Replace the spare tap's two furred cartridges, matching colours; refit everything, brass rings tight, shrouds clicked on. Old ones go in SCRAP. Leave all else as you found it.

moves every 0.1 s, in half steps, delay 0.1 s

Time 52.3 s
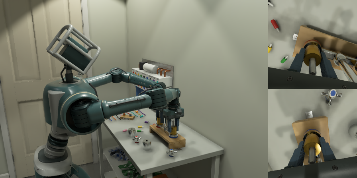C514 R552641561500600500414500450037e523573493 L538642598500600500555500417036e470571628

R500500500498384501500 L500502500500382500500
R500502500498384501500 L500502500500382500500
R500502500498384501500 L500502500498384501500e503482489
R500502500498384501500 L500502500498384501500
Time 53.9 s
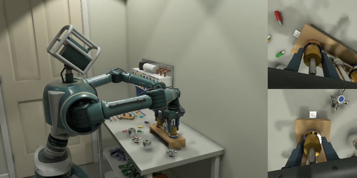C514 R552641561500600500413500450045e523573493 L538642598500600500555500416044e470571627

R500500500500570500500 L500500500500568500500
L500500500500528500500
R500500500500504500500
R500500500
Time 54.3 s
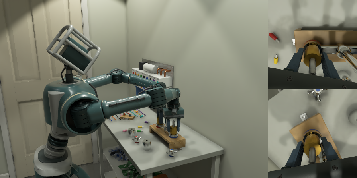C514 R552641561500600500401500490045e522572493 L538642598500600500516500401044e471572628

R500500500500492500460 L500500500500492500460
R500500500500454500460 L500500500500452500460
R500500500500412500460 L502500499500410500460e499482494
R500500500500388500490 L502500499500388500500
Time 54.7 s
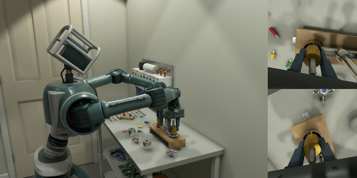C514 R552641561500600500405500468036e523572493 L538642598500600500538500407036e471572628

R500500500498384501490 L500500500500384500500
R500500500498384501490 L500500500500384500500
R500500500498384501500 L500500500500384500500
R500502500498384501500 L500500500500384500500
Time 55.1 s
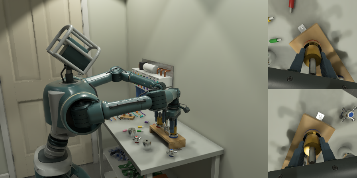C514 R552641561500600500459501409036e523574492 L538642598500600500594500465036e471569626

R500502500498384501500 L500500500501384502500
R499502498498384501500 L500500500501384502500
R499502498497398502510 L500500500500400500510
R499502498497476502509 L500500500500476500508
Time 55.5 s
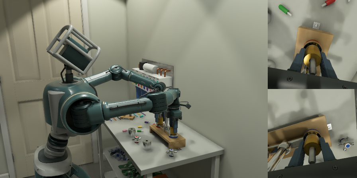C514 R552641561500600501539501408036e523576492 L538642598500600500589500546036e471566625

R500500500500560500500e499488506 L500500500500560500500
R500498500499606498500 L499500498500606500500
R501498502500616500500 L499500498500616500500
R500500500502616499500 L500500500500616500500
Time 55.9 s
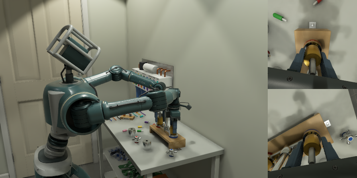C514 R552641561500600500500500400045e523575492 L538642598500600500600500506041e471567626

R502500499502616499500 L501500502500616500500
R500500500500616500500 L500500500500618500500
R500500500500616500500 L500502500500616500500e499508503
R500500500499616498500 L500500500499616498500
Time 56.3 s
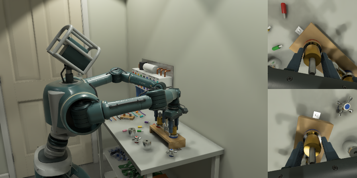C514 R552641561500600500426500433045e523574493 L538642598500600500571500430044e471570627

R500500500499602498460 L500500500499600498460
R500500500500524500460 L500500500500524500460
R500500500501438502460 L500502500501438502460
R500500500501392502490 L502500499500392500500
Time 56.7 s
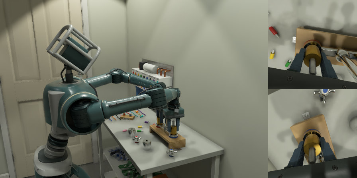C514 R552641561500600500405500468037e523572493 L538642598500600500538500408037e470572628

R500500500498384501490 L500500500500384500500
R500500500498384501490 L500500500500384500500
R500500500499384503500 L500500500500384500500e502482492
R500500500499384503500 L500500500501384502500
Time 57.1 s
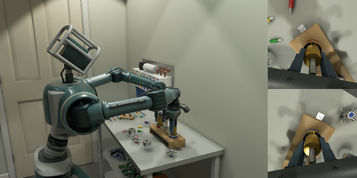C514 R552641561500600500459500409037e523574492 L538642598500600500594500465036e470570627

R500500500498384501500 L500500500501384502500
R500500500498384501500 L500500500501384502500
R500502500498398501510 L500500500501398502510
R500502500498476501508e499494506 L499500498501476502508
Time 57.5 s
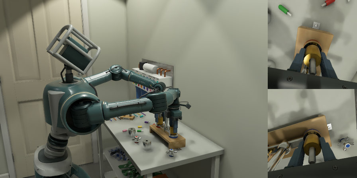C514 R552641561500600501540501408037e523576492 L538642598501600500589500545036e471566625

R500500500498560501500 L500500500500560500500
R500498500500606500500 L500500500500606500500
R499500498500616500500 L500500500500616500500
R501500497500616500500 L500502500500616500500
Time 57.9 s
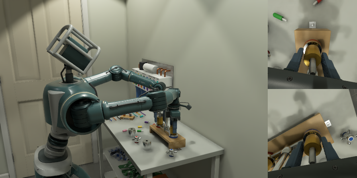C514 R552641561500600501500501400045e523575492 L538642598500600500600500506044e471567626

R500500500500618500500 L501500502500618500500
R498500501500618500500 L500500500500618500500
R500500500499616498500 L500500500500616500500e499508503
R500500500499616498500 L500500500500616500500
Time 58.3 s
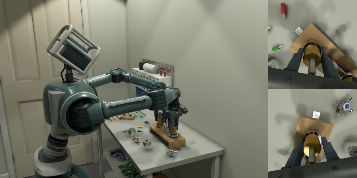C514 R552641561500600500425500433045e523574493 L538642598500600500571500430044e471570627

R500500500500608500500 L500500500500608500500
R500500500502570499500 L498500501500570500500
hold
R500500500500504500500 L500500500499504498500
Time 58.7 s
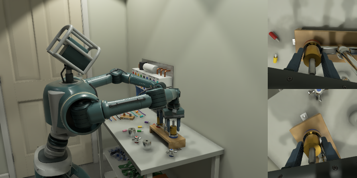C514 R552641561500600500401500489045e523572493 L538642598500600500517500401044e471572628

hold
R500500500 L502500499500500500500
hold
hold
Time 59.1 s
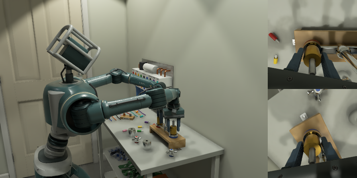C514 R552641561500600500401500489045e523572493 L538642598500600500517500401044e470572628

R500500500500454500460e500498500 L500500500500454500460
R500500500498408501460 L500500500500406500460
R500500500498386501460 L500500500500386500460
R500500500500384500490 L499500498500384500500
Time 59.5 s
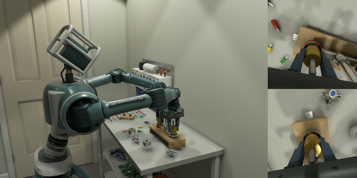C514 R552641561500600500413500450037e523572493 L538642598500600500556500417036e471571628

R500500500501382502490 L499500498500384500500e500484493
R500500500499384503490 L499500498500384500500
R500500500498384501500 L499500498500384500500
R500500500498384501500 L501500497500384500500
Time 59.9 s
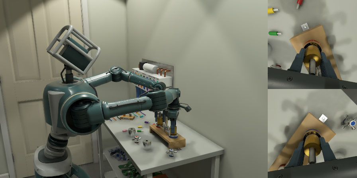C514 R552641561500600500479501402037e523575492 L538642598500600500599500485036e471568626

R499502498498384501500 L501500497498384501500
R499502498498398501510 L501500497498398501510
R499502498498476501508 L501500497500476500509
R500500500498560501500e498488508 L500500500500560500500
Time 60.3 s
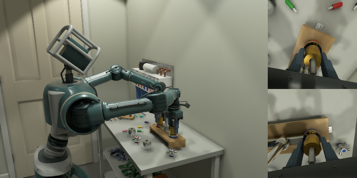C514 R552641561500600501550501413046e523577492 L538642598500600500583500555044e471566625

R500498500500606500500 L499500503500606500500
R499498503499616498500 L499500503498616501500
R500500500500616500500 L500502500500616500500
R500500500500616500500 L500500500500616500500
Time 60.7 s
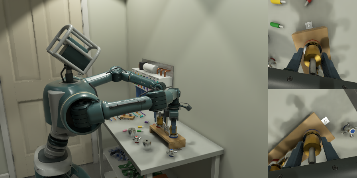C514 R552641561500600500479500402045e523575492 L538642598500600500599500485045e471568626

R502500499500618500500 L500500500500616500500e501508502
R500500500499616498500 L500500500500616500500
R500500500501616497500 L500500500499616498500
R500500500502600499460 L500500500499602498460
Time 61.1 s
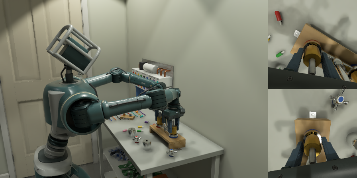C514 R552641561500600500419500441045e523573493 L538642598500600500564500423045e471571627

R500500500500524500460 L500500500500524500460
R500500500498440501460 L499502498500440500460
R500500500500394500490 L499500498500394500490
R500500500501384502490 L499500498500384500490
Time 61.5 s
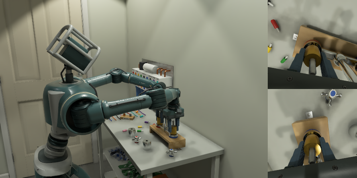C514 R552641561500600500413500450036e523573493 L538642598500600500555500417037e470571628

R500500500498384501490 L499500498500382500490e502484492
R500500500498384501500 L500500500498384501500
R500500500498384501500 L500500500498384501500
R500502500498382501500e500504500 L500500500500384500500
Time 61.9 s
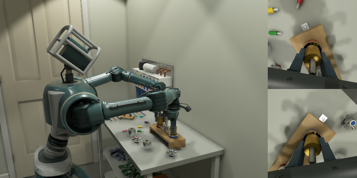C514 R552641561500600501479501402036e523575492 L538642598500600500599500485037e470569627

R499502498498382501500 L499500498500382500500
R499502498498400501510 L499502498498398501510
R499502498498476501508 L499502498498476501508
R499502498498560501500 L500502500500562500500
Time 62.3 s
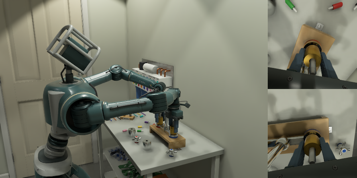C514 R552641561500600501550501413040e523576492 L538642598500600500583500556042e471566625

R501498502499606498500 L501498502500606500500
R501498502499616498500 L500500500500616500500
R500500500500618500500e498486504 L500500500500618500500e499506503
R500500500502616499500 L500500500500616500500
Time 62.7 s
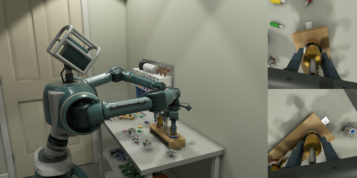C514 R552641561500600500479500402044e523575492 L538642598500600500599500485045e471569626

R500498500502616499500 L500500500499616498500
R500500500500616500500 L500500500499616498500
R500500500500616500500 L501500502500616500500
R500500500500608500500 L500500500500608500500
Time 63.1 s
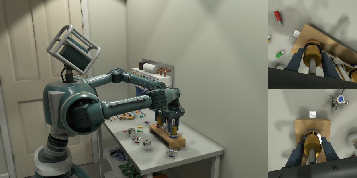C514 R552641561500600500413500450044e523573493 L538642598500600500555500417045e470571627

R500500500500570500500 L500500500500570500500
R500500500500528500500 L500500500
hold
L500500500500500500500
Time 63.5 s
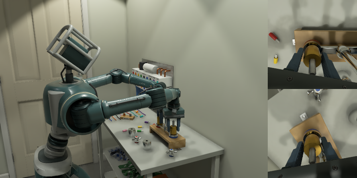C514 R552641561500600500401500490044e523572493 L538642598500600500517500401045e471572628

hold
L500500500
R500500500500492500460 L500500500500492500460
R500500500500454500460 L500500500500454500460
R500500500500410500460 L500500500500412500460
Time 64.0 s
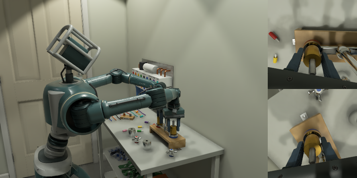C514 R552641561500600500401500484038e523572493 L538642598500600500522500402045e471572628

R500500500500388500490 L501500497500388500500
R500502500498384501490 L499500498500384500500e502480492
R500502500498384501490 L500500500501384502460
R500502500498384501500 L500500500500384500500
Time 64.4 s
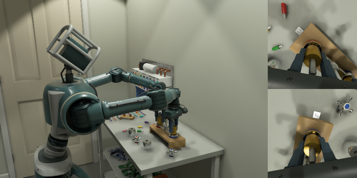C514 R552641561500600500441500419037e523574493 L538642598500600500585500447036e471570627

R500502500498384501500 L500500500500384500500
R500502500498382501500 L500500500501384502500
R500502500498382501500 L500500500500384500500
R500502500498400501510e499500503 L500500500500398500510
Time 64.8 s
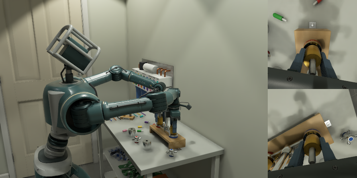C514 R552641561500600501521501402037e523576492 L538642598500600500596500527036e471567626

R500502500498478501508 L500500500501476502509
R500502500498560501500 L500500500500560500500
R500500500500606500500 L500500500500606500500
R500498500499616498500 L500500500500616500500
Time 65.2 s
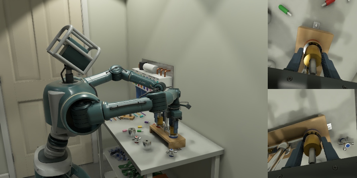C514 R552641561500600500521500402045e523576492 L538642598500600500596500527045e471567625

R500498500499616498500 L500500500500618500500
R500500500500616500500 L500500500500616500500
R500500500502616499500 L500500500500616500500
R502500499502616499500 L500502500500616500500
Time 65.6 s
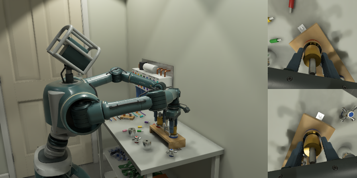C514 R552641561500600500441500419045e523575493 L538642598500600500584500446045e471570627

R500500500500616500500e498486504 L500500500499616498500e499506506
R500500500500602500460 L500500500499602498460
R500500500500524500460 L500500500500524500460
R499500498500440500460 L500502500501438502460
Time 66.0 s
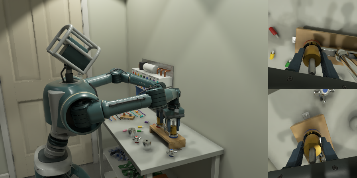C514 R552641561500600500402500479038e523572493 L538642598500600500527500404037e470572628

R500500500498394501490 L502500499500392500500
R500500500498384501490 L500500500500384500500
R500502500498382501490 L500500500500384500500
R500502500498384501500 L500500500500384500500
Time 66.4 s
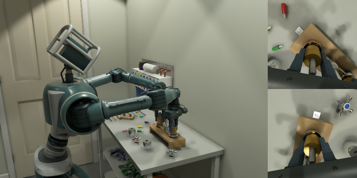C514 R552641561500600500441500419036e523574493 L538642598500600500584500446037e471570627

R500502500498384501500 L500500500500382500500e501480490
R500502500498384501500 L500500500500384500500
R500502500498384501500 L500500500500384500500
R500502500497398502510 L500500500500400500510
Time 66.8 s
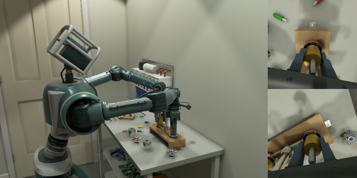C514 R552641561501600501520501402036e523576492 L538642598500600500596500526037e471567626

R500502500498474501508 L499502498500476500508
R500500500500560500500 L500500500500560500500
R501498497500608500500e499484506 L500500500500606500500
R500500500500616500500 L501500502500616500500
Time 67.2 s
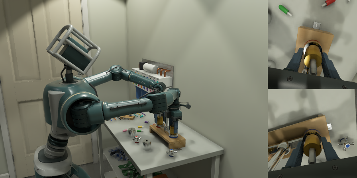C514 R552641561500600501521501402044e523577492 L538642598500600500596500527045e471567625

R498500501500616500500 L500500500500616500500
R500500500500616500500 L500500500500616500500
R500500500499616498500 L500500500500616500500
R500500500499616498500 L500500500500616500500
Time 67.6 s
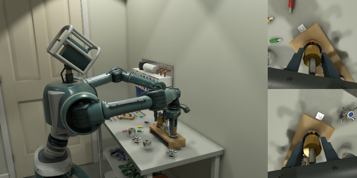C514 R552641561500600500441500419044e523574493 L538642598500600500584500446045e471570627

R500500500502616499500 L500500500500616500500
R500498500502608499500 L500500500500608500500e498506504
R500498500500570500500 L500500500500570500500
R500500500
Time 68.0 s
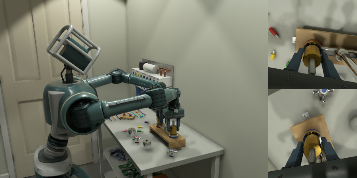C514 R552641561500600500401500484044e523572493 L538642598500600500522500402045e471572628

hold
hold
R500500500500456500460 L500500500500456500460
R500500500500414500460 L500500500500412500460
